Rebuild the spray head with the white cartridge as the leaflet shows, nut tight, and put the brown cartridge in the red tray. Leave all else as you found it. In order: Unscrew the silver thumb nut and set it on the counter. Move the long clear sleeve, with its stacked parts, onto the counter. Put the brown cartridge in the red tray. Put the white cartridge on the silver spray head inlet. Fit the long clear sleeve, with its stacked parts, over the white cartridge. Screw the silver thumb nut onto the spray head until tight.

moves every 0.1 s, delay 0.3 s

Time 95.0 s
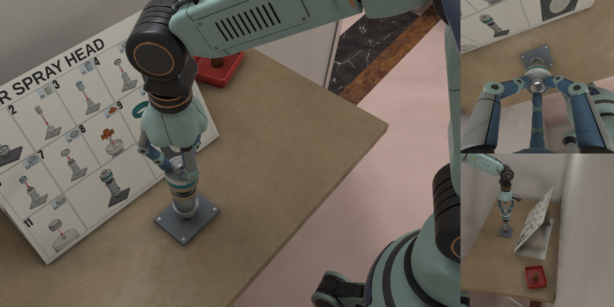C552 R480655365500600500600500496028t500478647i519511647m481511647e558557349

R500500500500442500500i501500500
R500500500500440500500
R500500500500441500500
R500500500500442500500
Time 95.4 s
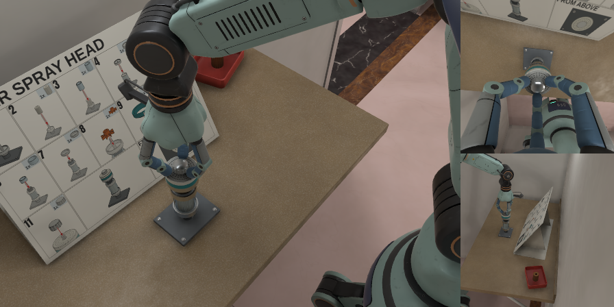C552 R480654365500600500585500552030t500477647i520512647m480511647e558557349

R500500500500441500500
R500500500500441500500
R500500500500440500500
R500500500500441500500i500499499
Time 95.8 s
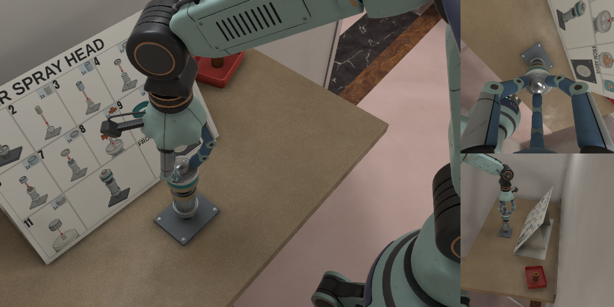C552 R480654365500600500512500599030t500477647i520512647m480511647e558557349

R500500500500441499500
R500500501500441499500
R500500500500440500500
R500500500500442500500
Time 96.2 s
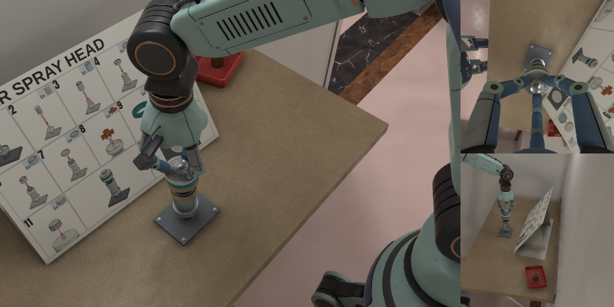C552 R480654365499600500431500572030t500477647i520512647m480511647e558557349

R500500500500442500500
R500500500500441500500
R500500500501442500500
R500500500501441500500
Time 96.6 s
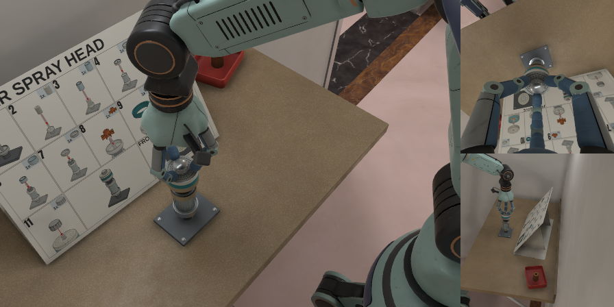C552 R480654365500600500400500491030t500477647i520511646m480511647e558557349

R500500500500442500500
R500500500500440500500
R500500500500440500500
R500500500500442500500
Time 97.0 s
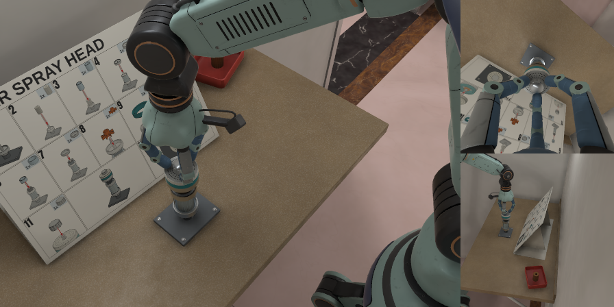C552 R480654365500600500444500417030t500477647i520511646m480511647e558557349

R500500500500442500500
R500500500501441500500
R500501500501443500500t500505500i496498500m505498500
R500501500500458500500
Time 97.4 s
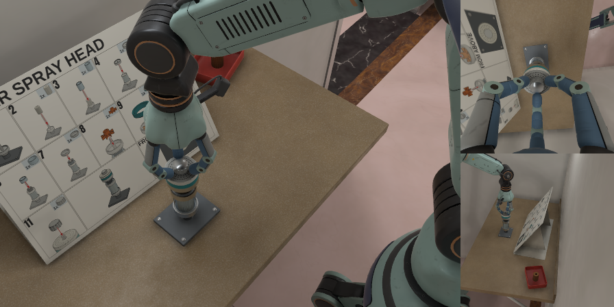C552 R480654365500600499530500405030t500477647i520511646m480511647e558557349

R500500500500476500500t500505500m505498500
R500500500500492500500t500501500i496498500m505497500
R500500500500508500500t500503499i498499499m503498499
R500500500500530500500t500507496i492495496m508495495
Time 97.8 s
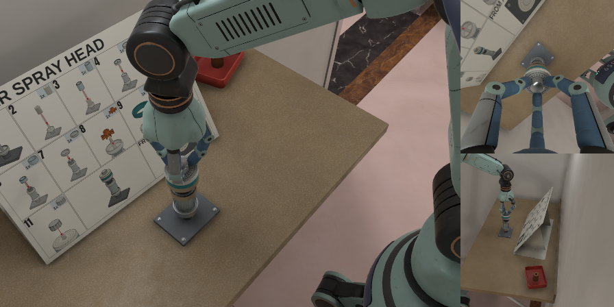C552 R480655365500600500589500454024t500480647i518510646m483510647e558557349

R500500500500550500500t500512494i487493493m513492492
R500500500500558500500t500513494i485492492m515491491
R500499500500559500500m514491492
R500499500500559500500i486493493
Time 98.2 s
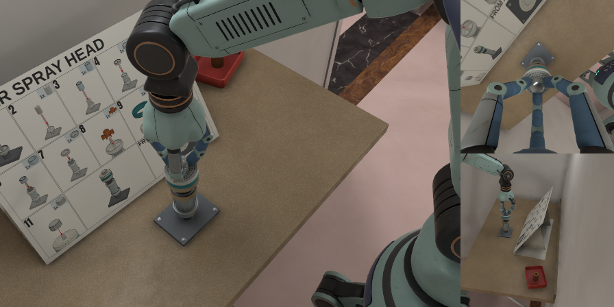C552 R480655365500600500582500443021t500481647i517509646m485509647e558557349

R501499500500559500500
R501499499500559500500
R501499499500559500500
R501499499500560501500
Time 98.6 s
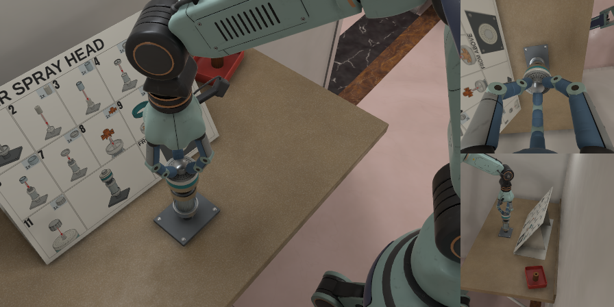C552 R480655366500600500508500400019t500482646i516508646m486509646e558557349

R500499499500559501500
R500499499499558500500
R500499499499560500500
R500499499500559500500
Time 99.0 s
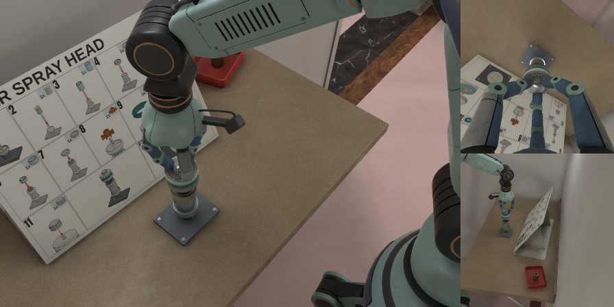C552 R480655366500600500427500432019t500482646i516508646m486509646e558557349

R500499499500559500500i486494493m514490492
R500499499499559501500
R500499499500560501500
R500499499500558500500
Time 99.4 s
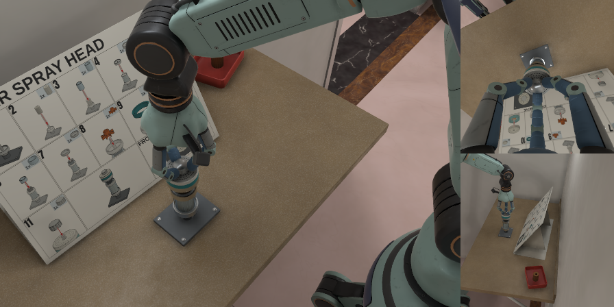C552 R480655366500600500401500513019t500482646i516508646m486509646e558557349

R500499499499558500500
R500499499499560501500
R500499499500560500500
R499499499500558500500
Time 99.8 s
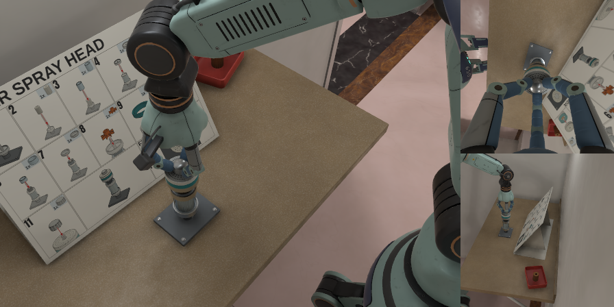C552 R480655366500600500448500585019t500483646i515509646m485509647e558557349

R499500499500558500500
R500499500500559501500
R500499500500560501500
R500499499500559500500
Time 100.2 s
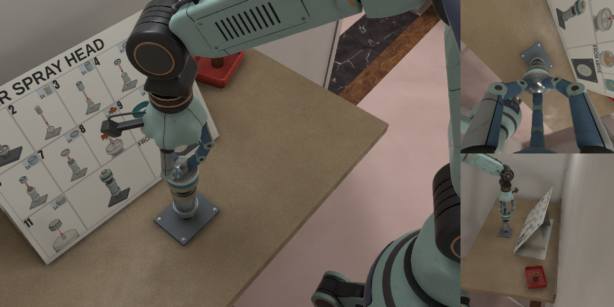C552 R480655366500600500535500594019t500483646i515510646m485509647e558557349

R500499500500555500500t500508497i489494495m510491494
R500499500500538500500t500503499i496498498m503497498
R500499500500517500500t500499500i501501500m499501500
R500500500500505500500t500497500i502502500m497502500
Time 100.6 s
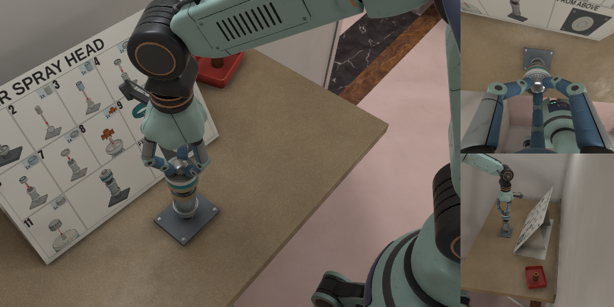C552 R480655365500600500595500532019t500483646i516509646m486509646e558557349

R500500500t500497500i503502500m497502500
hold
R500500500500500500500i501501500m497501500
R500500500500496500500t500499500
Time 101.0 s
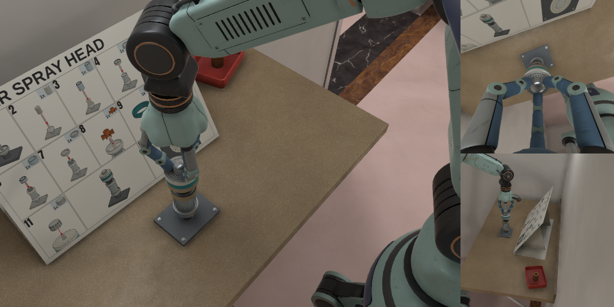C552 R480655365500600500600500497023t500481647i518510647m484510647e558557349

R500499500500475500500t500499500m498500500
R500499500500453500500t500499500
R500499500500444500500
R500500500500441500500t500499500
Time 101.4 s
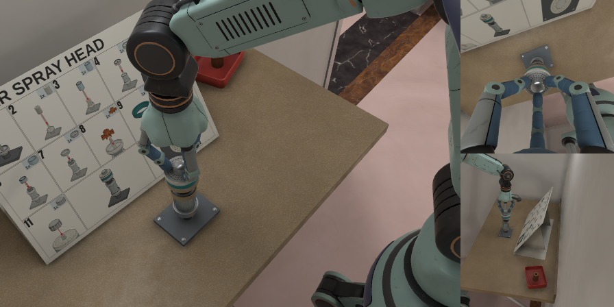C552 R480655365500600500600500499028t500478647i519511647m481512647e558557349

R500500500500442500500i501500500
R500500500500442500500
R500500500500441500500
R500500500500440500500
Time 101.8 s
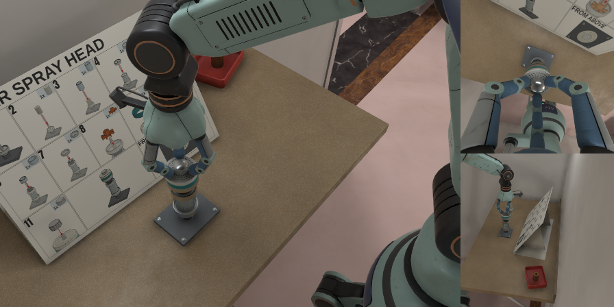C552 R480654365500600500571500570029t500477647i519511647m480512647e558557349

R500500500500442500500
R500500500500441500500
R500500500500441500500
R500500500500440500500
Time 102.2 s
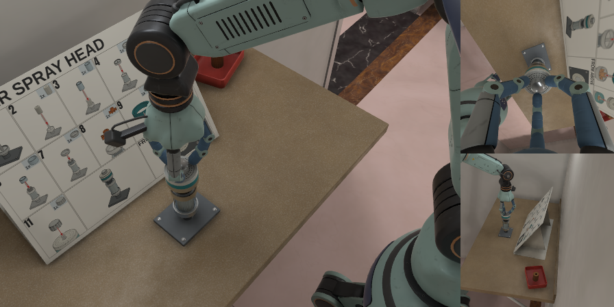C552 R480654365500600500490500600030t500477647i520511647m480512647e558557349

R500500500500440500500
R500500500500441500500
R500500500501440500500
R500500500501440500500
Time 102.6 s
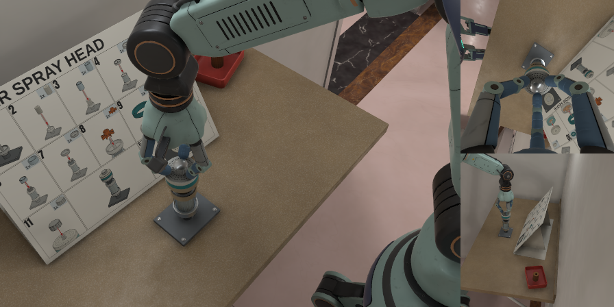C552 R480654365500600500416500555030t500477647i520511647m480512647e558557349

R500500500500442500500
R500500500500441499500
R500500500500441500500
R500500500500440500500
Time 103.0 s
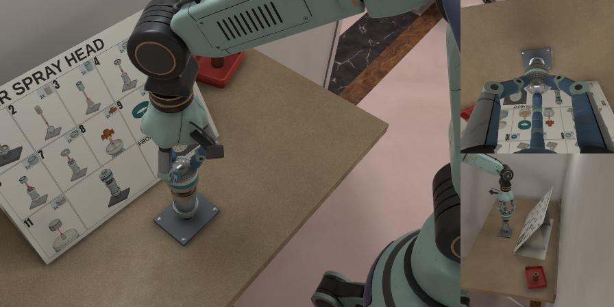C552 R480654365499600500405499469030t500477647i520511647m480512647e558557349

R500500500501442500500
R500500500501441500500
R500500500500442500500
R500500500500441500500
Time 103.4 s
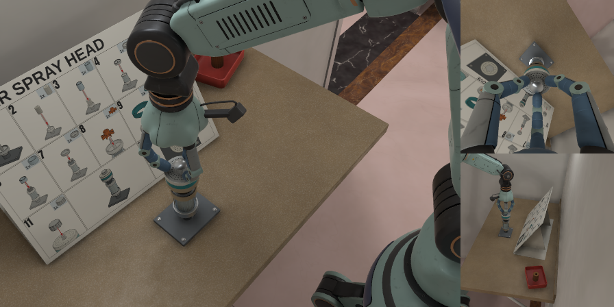C552 R480654365500600499465499406030t500477647i520511647m480512647e558557349

R500501500500440500500
R500501500500443500500t500506500i496498500m504497500
R500501500500459500500
R500500500500476500500t500506500i496498500m505497500
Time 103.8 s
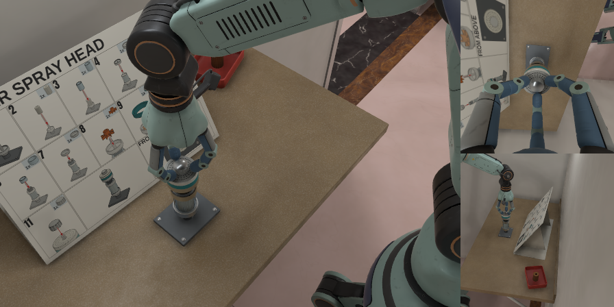C552 R480654365500600500541500409030t500477647i520511647m480512647e558557349

R500500500500493500500t500501500i495497500m505497500
R500500500500508500500t500500499i500499500m503499500
R500500500500530500500t500507497i494496497m506497497
R500501500500549500500t500512495i489494494m511494494
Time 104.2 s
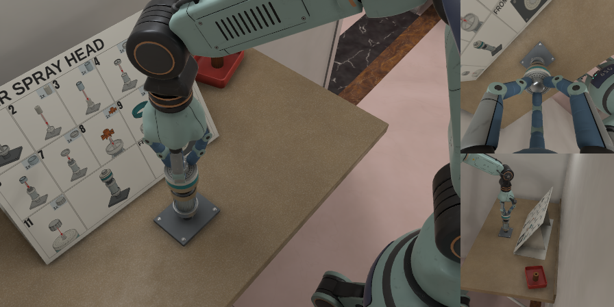C552 R480655366500600499592500460022t500481647i517510647m484509647e558557349

R500501500500557500500t500515494i484492491m514490491
R500500500500559500500
R501500499500558500500t500513494i484493492
R501500499500558500500
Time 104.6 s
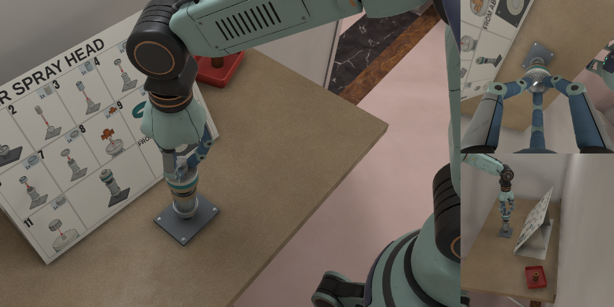C552 R480655365500600499569500428020t500482647i517508647m486509647e558557349

R500500499500559500500i485493492
R500500499499559500500
R500500499499559500500
R500500499499558500500
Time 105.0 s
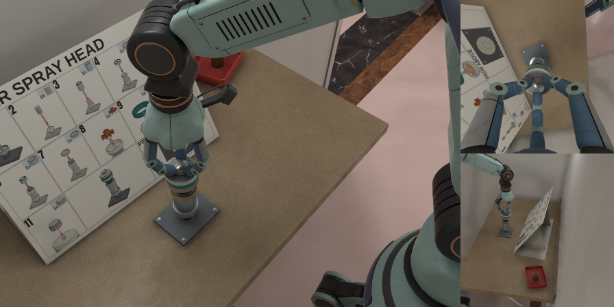C552 R480655366499600500487500401019t500483647i516509646m486509647e558557349

R500500499500558500500m514489491
R500500499500558500500
R500500499499559500500
R500500499499559501500
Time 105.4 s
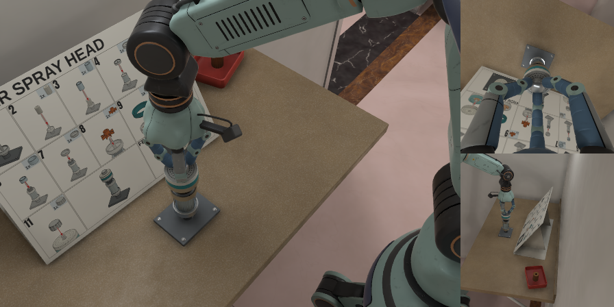C552 R480655366500600500415500448019t500483647i516509646m486509647e558557349

R500500499500560500500
R500500498500558500500
R499500499500559501500i484494492m513487491
R499500499500560501500
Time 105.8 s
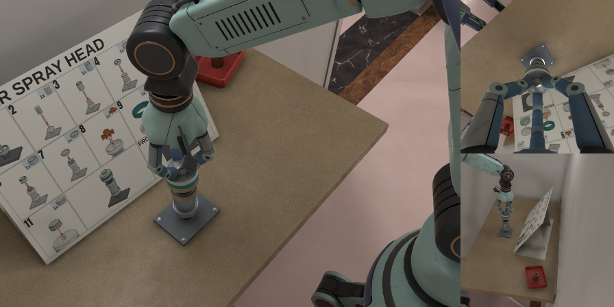C552 R480655366500600500406500533019t500483647i516508646m486509647e558557349

R499500499499559500500
R499500499499560500500
R499500499500559501500i483496492m512485491
R499500499501558501500
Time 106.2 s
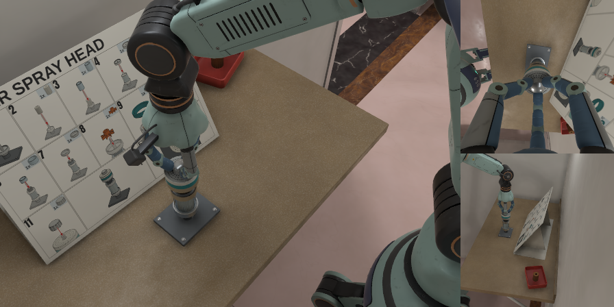C552 R481655366500600500454500589019t500483647i516508646m486510647e558557349

R499500500500553500500
R499501500500548500500i482497492m510484491
R499501500500544500500
R500501500500541500500i481499492m509481491
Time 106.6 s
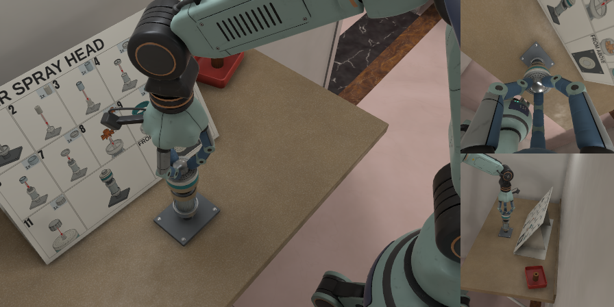C552 R481655365500600500550500587019t500483647i517508646m487511646e558557349

R500500500500537500500
R500500500500533500500i480500492
R500501500500526500500
R500500500500516500500
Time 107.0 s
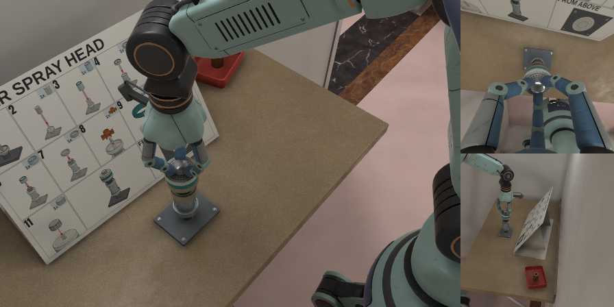C552 R480655365500600500593500536019t500483646i517507646m486510646e558557349

R500500500500508500500i480501492m510482491
hold
hold
R501499500500501500500t501509496i486497494m510491494
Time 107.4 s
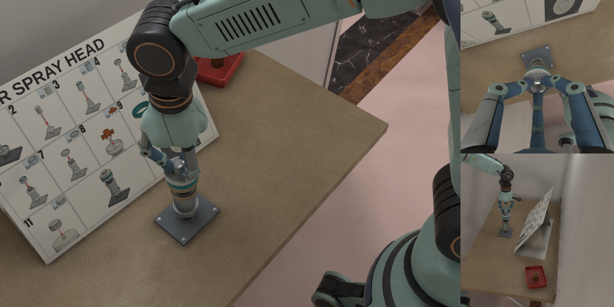C552 R480655365500600500600500499019t500483646i517507646m486510646e558557349

R501498500500498500500t500503499i495500498m503495498
R500498500500481500500t500499500i501500500m499501500
R500499500500464500500t500497500i503502500m497501500
R500499500500455500500t500496500i504502500m496502500
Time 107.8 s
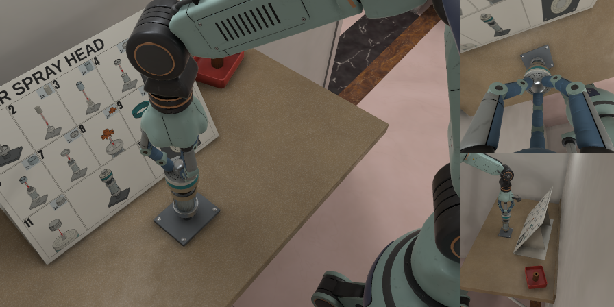C552 R480655365500600500600500497019t500483647i517507646m486510646e558557349

R500499500500454500500
R500500500500454500500t500497500i501501500
R500500500500455500500i499501500m498501500
R500500500500466500500i499502500m498500500
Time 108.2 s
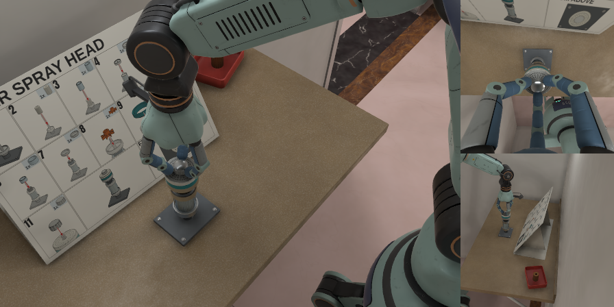C552 R480655365500600500591500542025t500480647i520509647m483511646e558557349

R500500500500477500500t500506500i495499500m504497500
R500501500500489500500i495499500m504497500
R500501500500497500500t500506500i495498500m504497500
Rt500506500i495498500m504497500
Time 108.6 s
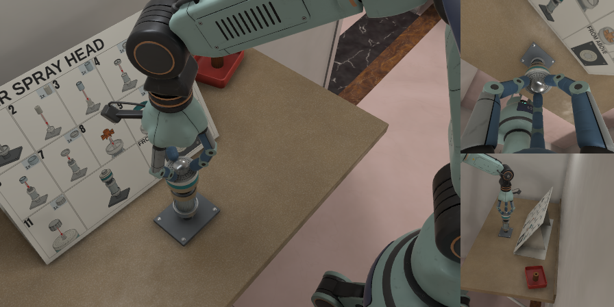C552 R480654365500600500549500587030t500477647i521510647m481512647e558557349

Rt500504498i495498498m504497498
Rt500509495i488493494m512493494
Rt500514492i482489489m518489489
Rt500515492i481489488m519489488
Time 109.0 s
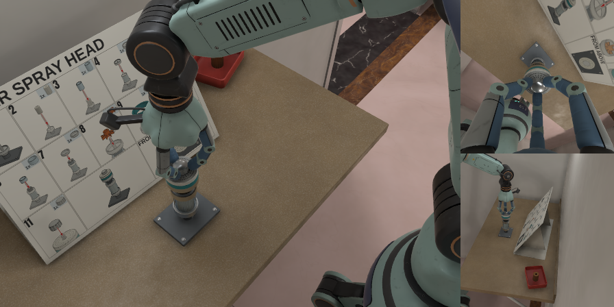C552 R480655365500600500539500592021t500483648i517510647m484510647e558557349

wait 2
Ri482490489
hold
R500500500500501500500
R500500500500504500500
R500500500500509500500
R500500500500517500500
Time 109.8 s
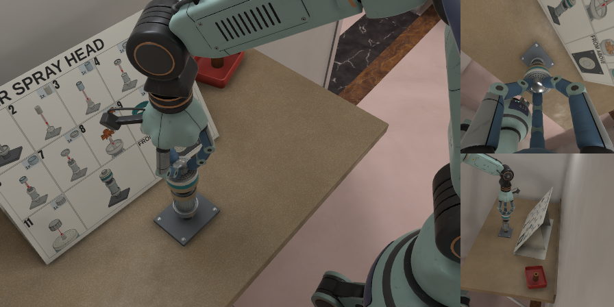C552 R480655365500600500540500592018t500484646i516509646m485509646e558557349

R500500500500524500500
R500500500500527500500i480493489m516487490
R499500501500528500500i478495489m514485490
R500501501500527500500
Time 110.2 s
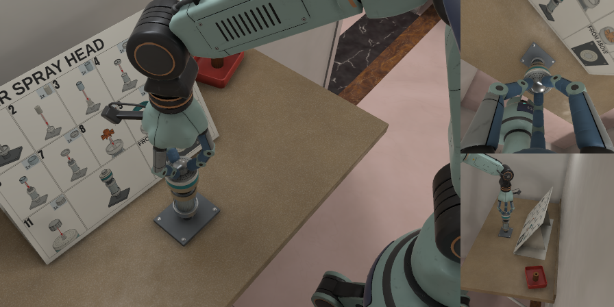C552 R480655365500600500557500582019t500484646i518507646m487511646e558557349

R500501501500528500500i477498490m513483490
R501500500500528500500i477501490m513482490
R501500500500528500500
R501501500500527500500i475504490m511479489
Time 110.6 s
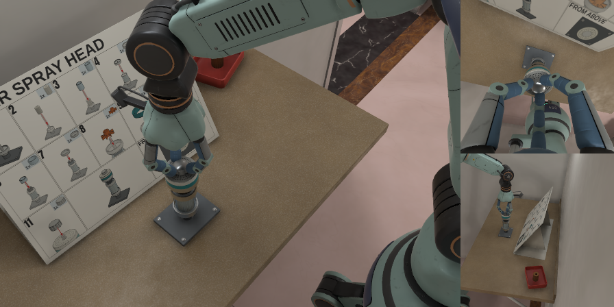C552 R480655365500600499585501553018t500484646i518503645m488513646e558557349

R501501500500526500500
R501501499500521500500i477506491m510476489
R501501499500514499500t501514493i477507491m509475489
R501501499500507499500
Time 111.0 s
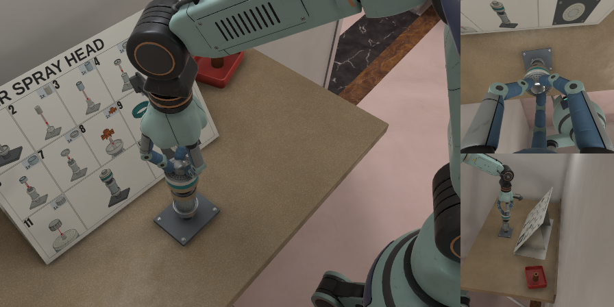C552 R480655366499600499599501514018t500484646i517502645m489515646e558557349

R501501498
hold
hold
Rt500508496i489502496m505486495
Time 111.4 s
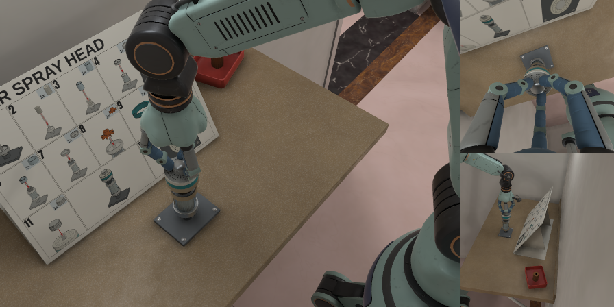C552 R480655366500600500600500497018t500484646i516502645m489515646e558557349

Rt500500501i500499500m501500500
Rt500498500i502501500m498501500
Rt500496500i503503500m495501500
Rt500493499i504506500m492501500
R501501500500500500500t500492500i505508501m492498501
Rt500492500i502510501m495499501
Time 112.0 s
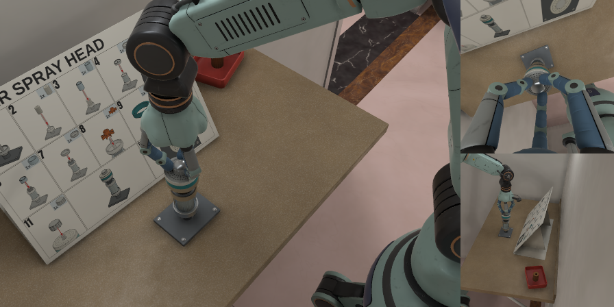C552 R480655366500600500600500497022t500482647i519501645m489517646e558557349

Rt500494501i500506501m495498501
R499495500500497500500t500484500i509509501m483504501
R500486500500490500500t500477500i522514500m469511500
R505476498500483500500t500480500i521513500m476511500
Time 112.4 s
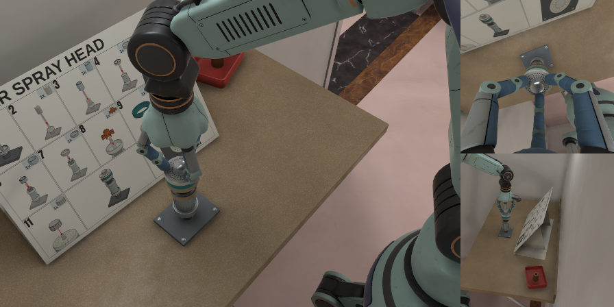C552 R480655366500600500600500496034t500474646i523511646m482515646e558557349

R513468496500479500500t500489500i513508499m488507499
R525467494500476500500i505503500m498502500
R537472491500476500500
R544476489500476499500
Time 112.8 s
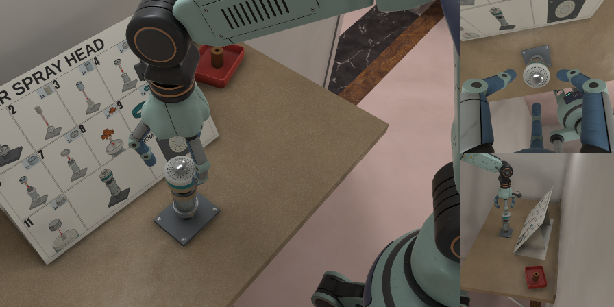C552 R482648365500600500599500515082t500451646i541524647m456524647e561556349

R546480489500476499500
R539485491500478499500
R529490493500481499500
R518495496500487499500
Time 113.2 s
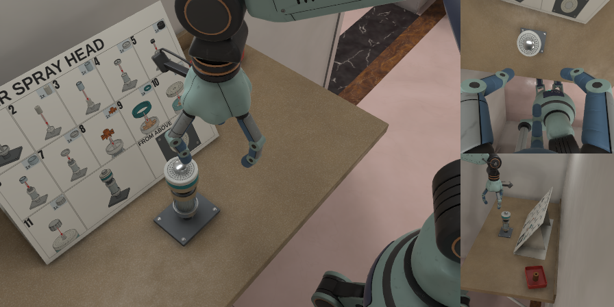C552 R499636361499600500587501550085t500450646i544525647m456525647e579552345

hold
hold
R499500500
hold
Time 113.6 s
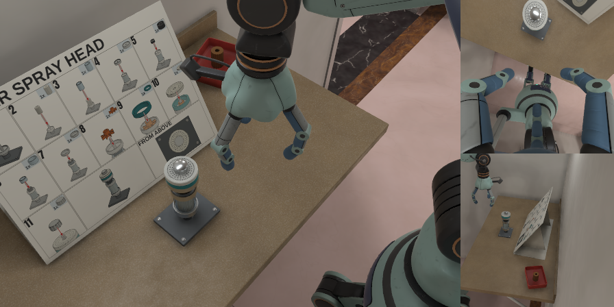C552 R510632358499600500572501569085t500450646i544525647m456525647e593552342

hold
hold
R500500500500499500500
hold
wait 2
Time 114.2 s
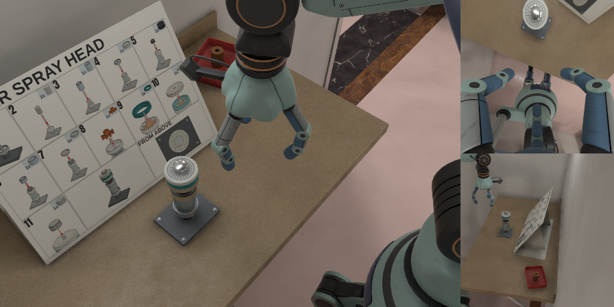C552 R509632358500600500573500569085t500450646i544525647m456525647e593552342

hold
hold
hold
hold
